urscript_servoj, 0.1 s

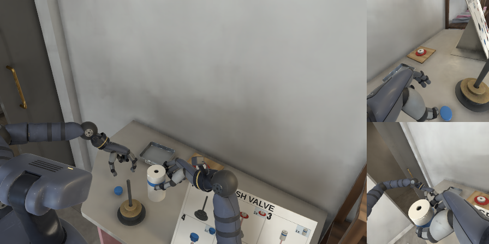R joints 53 25 -10 117 -80 94 -124, 389 -64 331, -53 66 -53, 78 63 0, 32, tips 20 14 124, 14 78 125, 6 45 63, -10 43 56, -22 41 51. L joints 97 66 -106 105 116 -42 0, 504 203 95, -24 -35 -91, -83 56 0, 57, tips 15 -10 124, 24 -83 125, 6 -82 125, -10 -40 66, -21 -39 59. Torso joints 667. Base. Camera -128 -455 1078, 67 41 -63, 55 -84 4
servoj([0.9239, 0.4360, -0.1725, 2.0505, -1.3940, 1.6452, -2.1608]) # right
rq_move(169) # right
set_thumb([0.020, 0.014, 0.124]) # right
set_index([0.014, 0.078, 0.125]) # right
set_middle([0.006, 0.045, 0.063]) # right
set_ring([-0.010, 0.043, 0.056]) # right
set_little([-0.022, 0.041, 0.051]) # right
servoj([1.6888, 1.1492, -1.8471, 1.8377, 2.0184, -0.7312, 0.0009]) # left
rq_move(103) # left
set_thumb([0.015, -0.010, 0.124]) # left
set_index([0.024, -0.083, 0.125]) # left
set_middle([0.006, -0.082, 0.125]) # left
set_ring([-0.010, -0.040, 0.066]) # left
set_little([-0.021, -0.039, 0.059]) # left
set_torso([0.667])
set_base([0.000, 0.000, 0.0000])

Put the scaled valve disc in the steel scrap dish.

rq_move(210) # right
set_thumb([0.020, 0.034, 0.121]) # right
set_index([0.017, 0.059, 0.122]) # right
set_little([-0.021, 0.041, 0.051]) # right
servoj([1.6876, 1.1486, -1.8469, 1.8356, 2.0193, -0.7310, -0.0010]) # left
rq_move(85) # left
set_thumb([0.015, 0.006, 0.124]) # left
set_index([0.018, -0.101, 0.125]) # left
set_middle([0.005, -0.052, 0.099]) # left
set_little([-0.022, -0.039, 0.060]) # left
